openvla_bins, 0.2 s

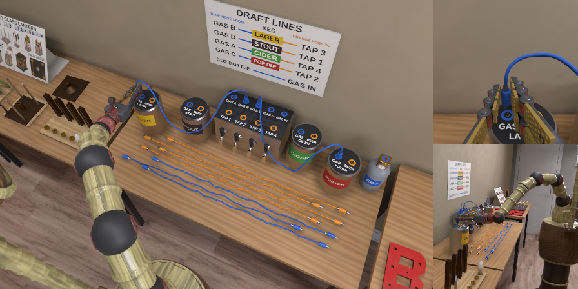R -357 -245 1587, 40 -71 58, 92 30 -26, 16. Base. Camera 2242, -6 -53 -85

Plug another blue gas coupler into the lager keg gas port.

131 131 134 130 130 129 0 128 128 128
